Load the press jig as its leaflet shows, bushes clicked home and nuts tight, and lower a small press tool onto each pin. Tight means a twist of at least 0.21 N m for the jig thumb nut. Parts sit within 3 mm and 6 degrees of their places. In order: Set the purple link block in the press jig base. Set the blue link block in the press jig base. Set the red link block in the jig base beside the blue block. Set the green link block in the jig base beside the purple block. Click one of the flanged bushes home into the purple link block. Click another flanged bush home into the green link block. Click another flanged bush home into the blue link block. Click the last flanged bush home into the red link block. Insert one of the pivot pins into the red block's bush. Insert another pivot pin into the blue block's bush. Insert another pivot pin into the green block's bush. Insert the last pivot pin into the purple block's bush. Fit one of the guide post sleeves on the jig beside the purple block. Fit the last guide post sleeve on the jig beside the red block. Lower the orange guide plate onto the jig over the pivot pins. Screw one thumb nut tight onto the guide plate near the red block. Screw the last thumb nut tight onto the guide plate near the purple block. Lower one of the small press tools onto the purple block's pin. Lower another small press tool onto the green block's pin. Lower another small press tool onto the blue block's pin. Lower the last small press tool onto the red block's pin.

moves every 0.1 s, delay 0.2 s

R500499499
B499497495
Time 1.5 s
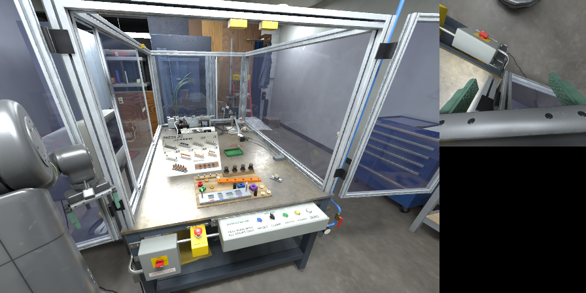C525 R394618357500600500433500426110e439520286

B498489481
R502500500 B495479463
B493470448
B491465439
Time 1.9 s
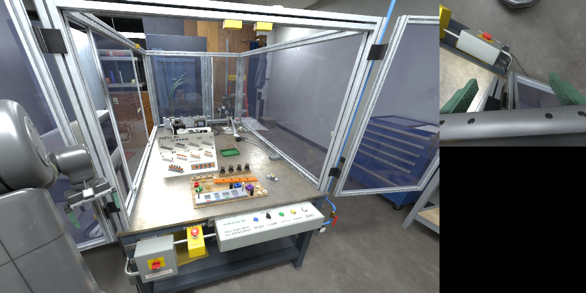C525 R395618357500600500433500426110e440520287

B491463436
B491465439
B492471448
B495479463
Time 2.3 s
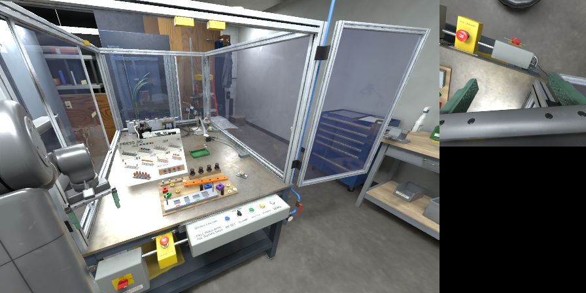C525 R394618357500600500433500426110e439520286

B498489481
B502494491
B509489488
B518477478
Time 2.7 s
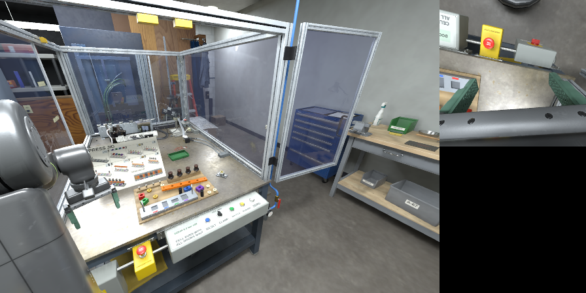C525 R394618357500600500433500426110e439520286

B526466467
B531457459
B534452453
B536449450
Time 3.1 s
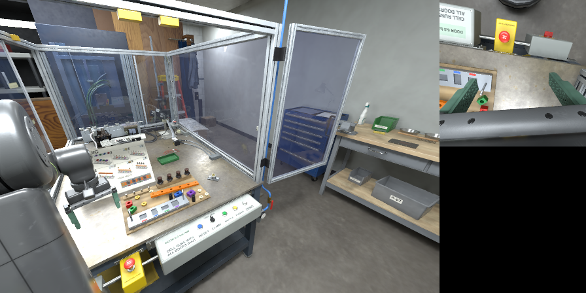C525 R395618357500600500433500426110e439520287

B536450451
B534453454
B529459459
B523468467
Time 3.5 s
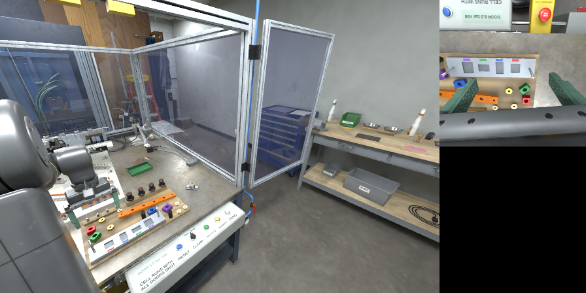C525 R394619357500600500433500426110e439520286

B516478478
B509489489
hold
hold
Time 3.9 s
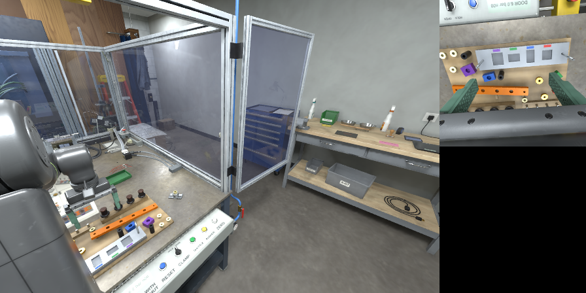C525 R394618356500600500433500426110e439520285

hold
hold
hold
hold
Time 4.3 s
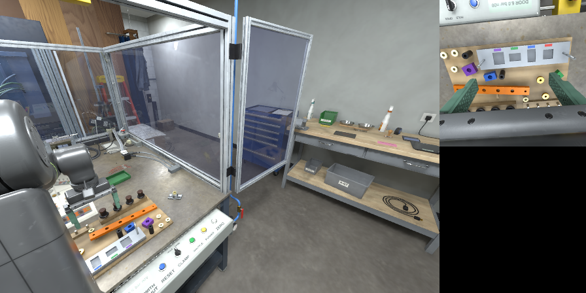C525 R394618357500600500433500426110e439520286

R504500504
R509500511
R516502522
R522504530
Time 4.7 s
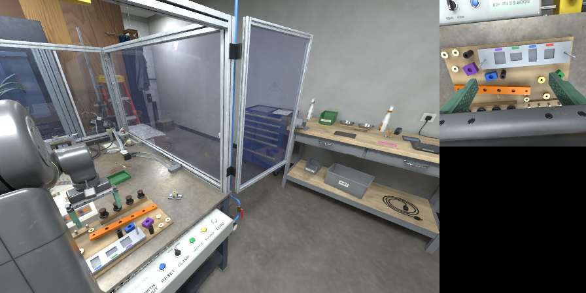C525 R396618359500600500433500426110e439520288

R524509534
R521513533
R514513525
R508509515501499500500
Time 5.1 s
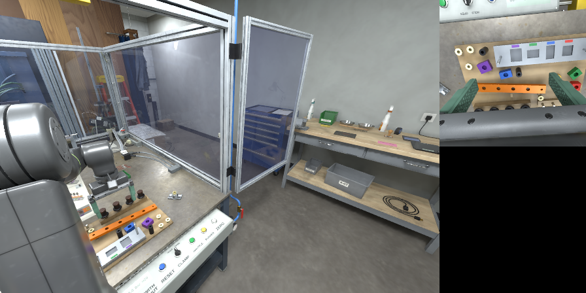C525 R405622373500600499433499426110e437523297

R503504505
hold
hold
hold
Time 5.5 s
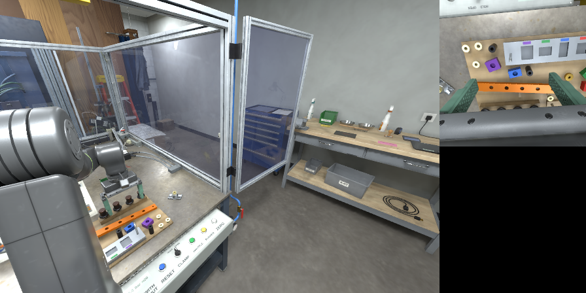C525 R407625377500600500434500425110e437524300

hold
R501499498
hold
hold
hold
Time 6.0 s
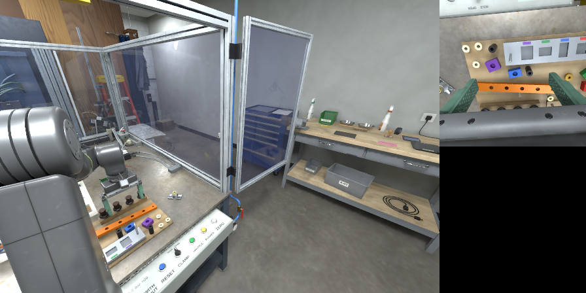C525 R407625377500600500434500425110e437524300

R502498505500503500460
R504498512500507500460
R505499517500517500460
R506502519500526500500
R506505519500532500461
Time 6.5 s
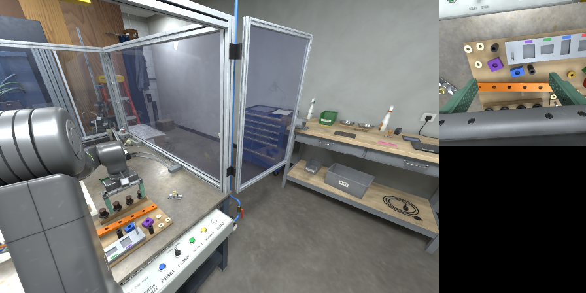C525 R408624380500600500428500430102e436525303

R505509517500534500500
R504514514500535500500
R504520512501536500500
R504528511501536500500
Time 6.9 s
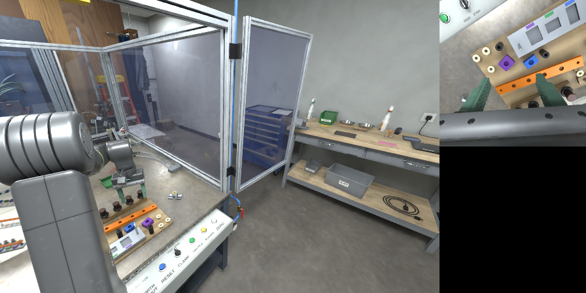C525 R410628388500600500404500471070e435528310

R503536509500534500500
R503545508500529500500
R502550506500523500500
R502549503500515500500
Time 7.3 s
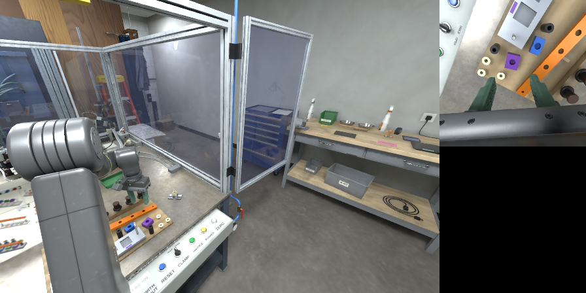C525 R412641393500600500402500522052e431534319

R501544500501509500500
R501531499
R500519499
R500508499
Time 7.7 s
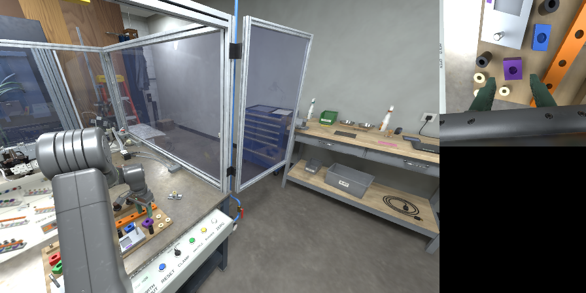C525 R412662395500600500409500542052e427542328

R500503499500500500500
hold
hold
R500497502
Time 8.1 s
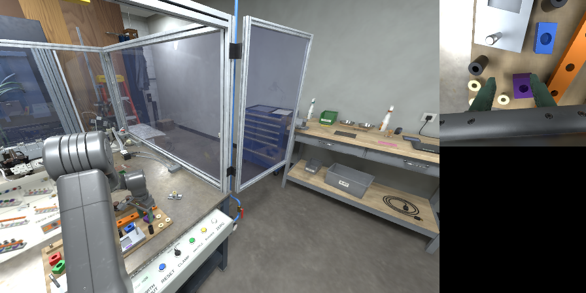C525 R412665395500600500409500542052e427543329

R499496506
R498497512
R497499516
R497501513
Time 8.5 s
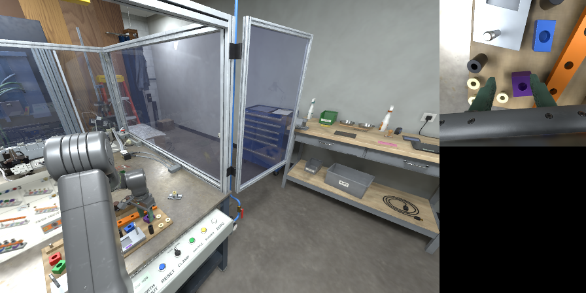C525 R412664397500600500409500542052e427544330

R498502508
R499500504501500501500
hold
hold
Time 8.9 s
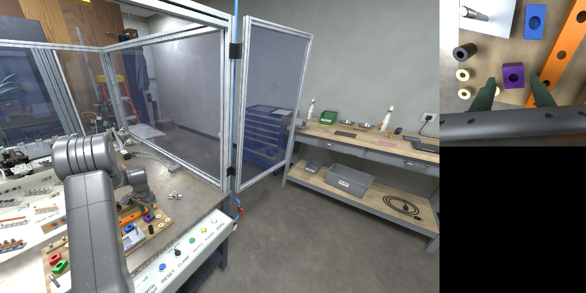C525 R411665402500600500409500542052e426547333

hold
R500503498
R500506498
R500509499
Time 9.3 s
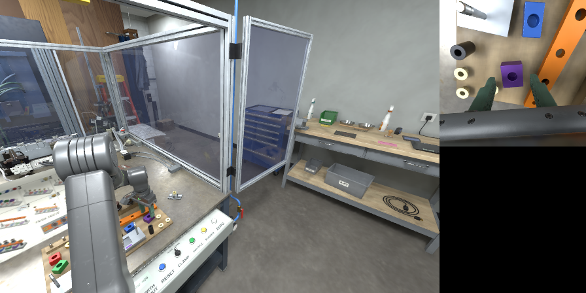C525 R411666402499600500409499542052e426547333

R500511499
R501511498
R500508499
R500503499
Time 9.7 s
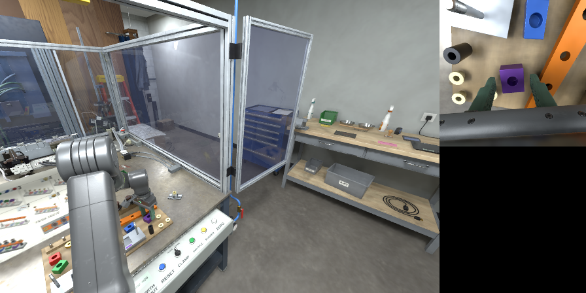C525 R411670402500600500409499542052e425549335

hold
R500499499500500500473
hold
hold
hold
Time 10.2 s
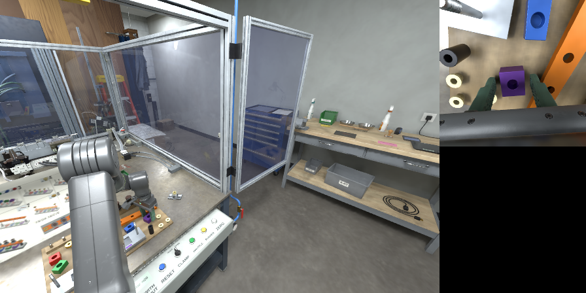C525 R411671402499600500409499542052e425549336

hold
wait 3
R501493498
R501485498
R499473496500497500500
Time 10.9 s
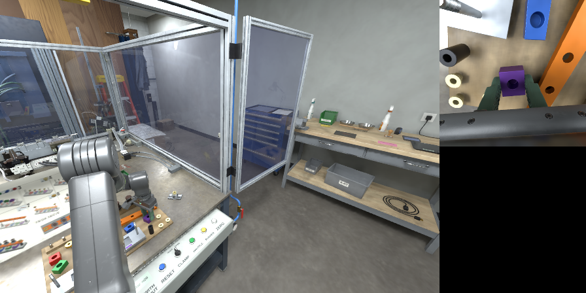C525 R411671402499600500409499542035e425549335

R497464492500492500500
R494459483500484500500
R492460476500476499500
R491467471500470499500
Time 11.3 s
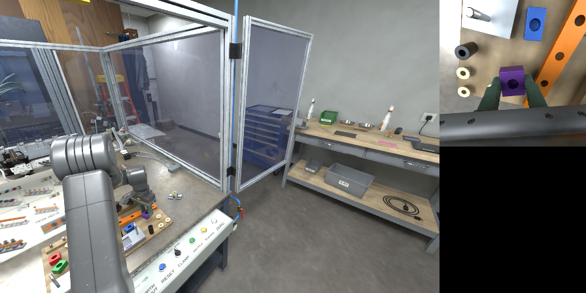C525 R410659400499600500406499534035e428541327

R490476469500467500500
R489485468500466500500
R489490468499467500500
R490496468499467500500
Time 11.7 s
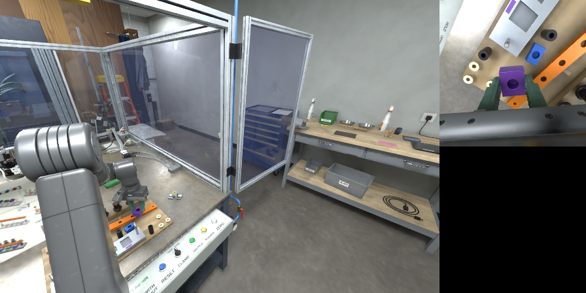C525 R406647388500600501401500490035e429533315

R490502468500467500500
R490511468500467500500
R491520471500470500500
R494530482500481500500
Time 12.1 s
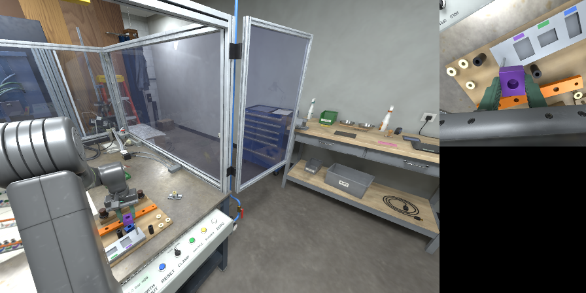C525 R401647375500600500417500443035e428529308

R498535492500493500500
R500529498
R501517499500500500500
R501507499
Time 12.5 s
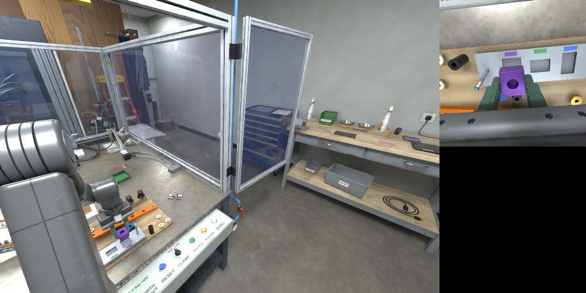C525 R399660368500600500433500426035e423533311

hold
hold
hold
R501503500
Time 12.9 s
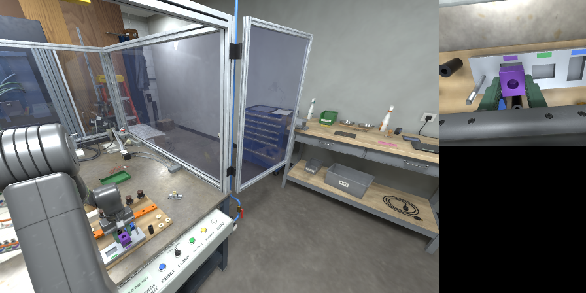C525 R399663369500600500433500426035e422534313

R501506500
R501507499
R501506499
R500505499
R500504499
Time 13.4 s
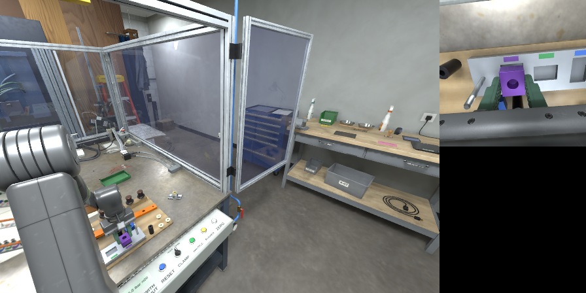C525 R400666369501600500433500426035e421535314

R500504499
R501504499
hold
R500500499
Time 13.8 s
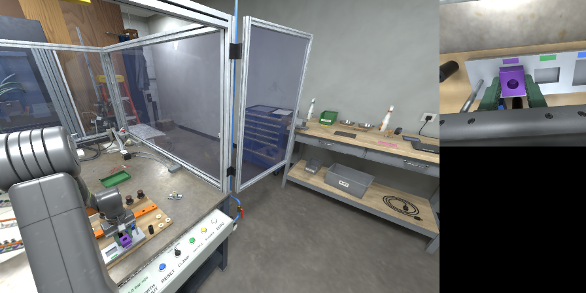C525 R399668369501600500433500426035e420537315

hold
hold
R501500499500500500514
R501500499500500500510
hold
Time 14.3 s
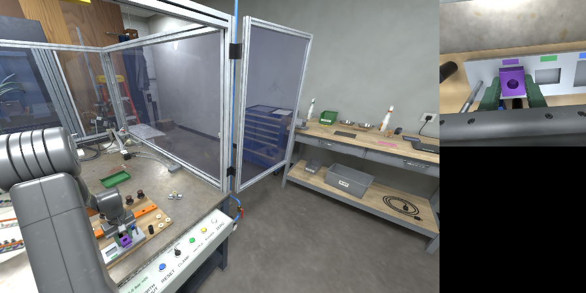C525 R399668369500600500433500426035e420537316

hold
R500498500
R500492499
R500484500
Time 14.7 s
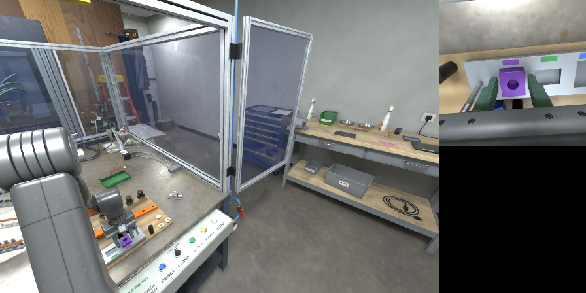C525 R400668369500600500433500426045e420537316

R500471501500505500500
R499461504500512500500
R498464510500522500500
R496474515500531500488
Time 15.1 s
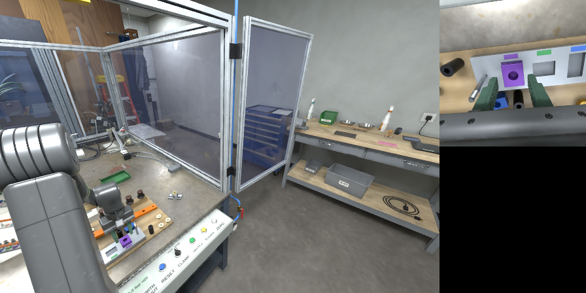C525 R399657370500600500427500432045e424532310

R495484517500536500500
R495491516500537500500
R496498516501536500500
R496503517501536500500
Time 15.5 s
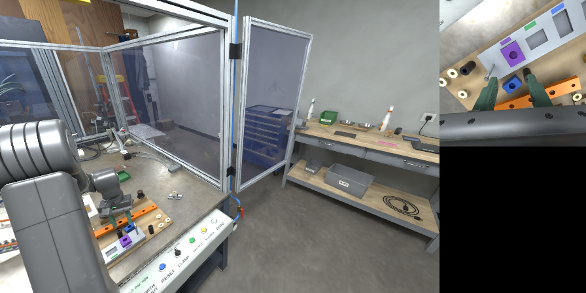C525 R397649377500600499403500475039e425532311

R496508517500536501500
R496514516500536501500
R496524514501533500500
R496531512501527500500
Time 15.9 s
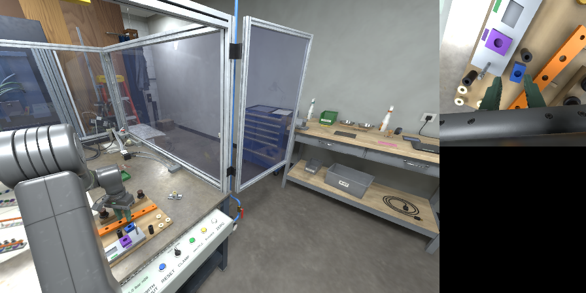C525 R395653384500600500404500528033e423536317

R498528507500517500500
R500519502500507500500
R500509499501502500500
hold
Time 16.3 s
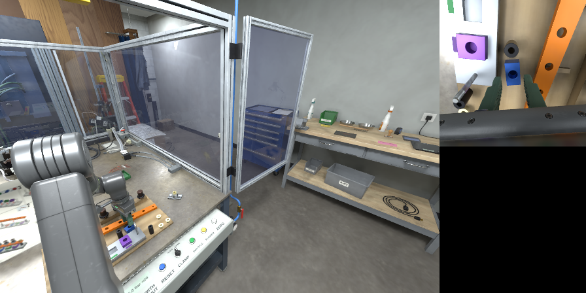C525 R394664388500600500415500553033e418543324

hold
hold
R501502499
R500506499
R500510499
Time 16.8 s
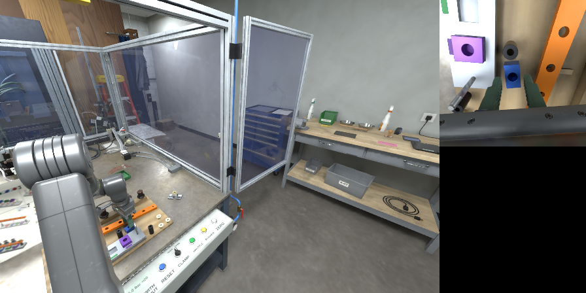C525 R394665388500600500415500553033e418543324

R500511499
R501510499
R501508499
R500504500
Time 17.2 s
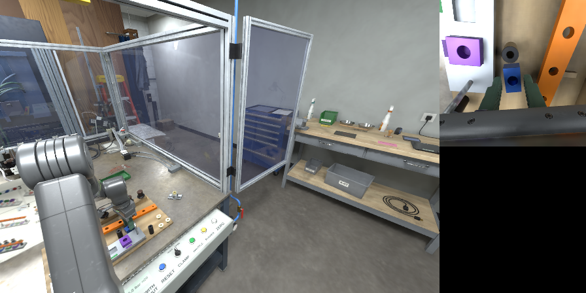C525 R394670387500600500415500553033e417545326

hold
R500499499
R500499499500500501482
R500499499
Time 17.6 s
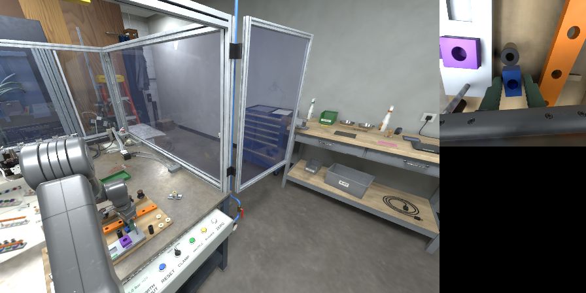C525 R394672388500600500415500553033e416546327

R500499499500500500500
hold
hold
hold
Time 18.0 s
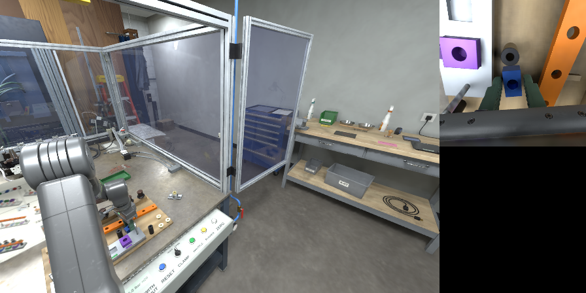C525 R394671387500600500415500553025e416546327

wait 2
R501492499
R501484499
R500472497500498500500
R498465493500494500500
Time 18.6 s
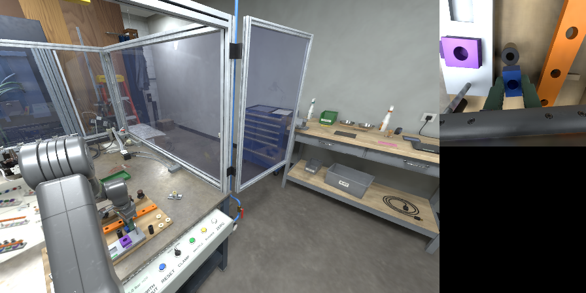C525 R394668387500600500415500553025e417544325

R494472481500482500500
R490486469500470500500
R488495464500465500500
R488498464500464500500
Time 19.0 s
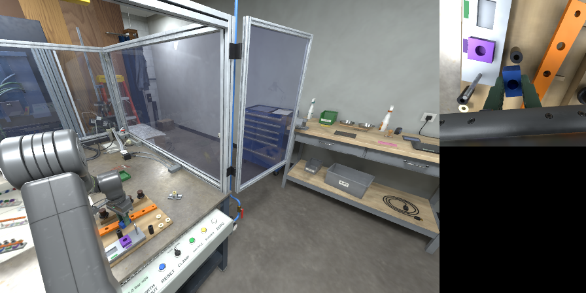C525 R392658380500600500405500530025e420537317

R489500464500464500500
R489501464500465500500
R489502464500465500500
R488503464500465500500
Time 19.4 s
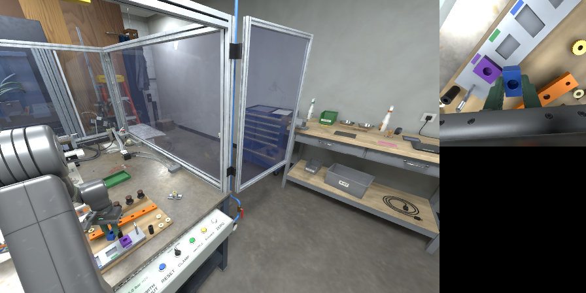C525 R387658365500600501403500477025e418533308

R489505466500466500500
R491507469500470500500
R494509478499478500500
R496509487499487500500
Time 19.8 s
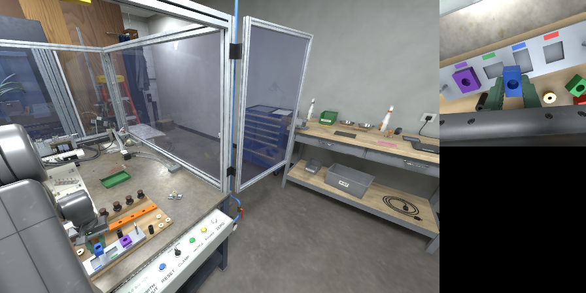C525 R382661351500600501425500434025e416531301

R499506494500495500500
hold
R501499499500500500500
hold
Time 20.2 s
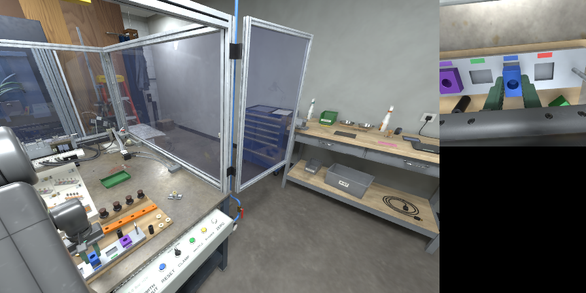C525 R381663348500600500433500426025e414532300

hold
R501503500
R501506500
R501507500
